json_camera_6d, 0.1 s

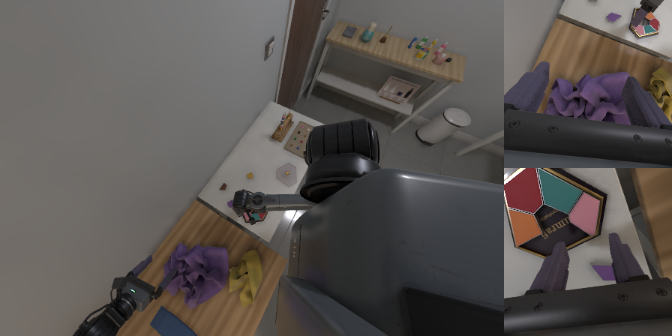R -42 223 893, 1 42 91, -75 60 -27, 53. L -327 353 602, 27 -30 92, 93 31 -18, 94. Base. Camera 961, 0 -42 -91
{"right": {"position": [-0.042, 0.223, 0.893], "rotation": [0.663, 0.678, -0.317, -0.748, 0.605, -0.272], "gripper": 0.053}, "left": {"position": [-0.327, 0.353, 0.602], "rotation": [0.236, -0.902, -0.362, 0.933, 0.314, -0.176], "gripper": 0.094}, "base": [0.000, 0.000, 0.000]}

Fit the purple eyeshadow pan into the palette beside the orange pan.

{"right": {"position": [-0.092, 0.197, 0.907], "rotation": [0.799, 0.542, -0.260, -0.601, 0.725, -0.335], "gripper": 0.053}, "left": {"position": [-0.327, 0.353, 0.602], "rotation": [0.236, -0.902, -0.362, 0.933, 0.315, -0.176], "gripper": 0.094}, "base": [0.000, 0.000, 0.000]}
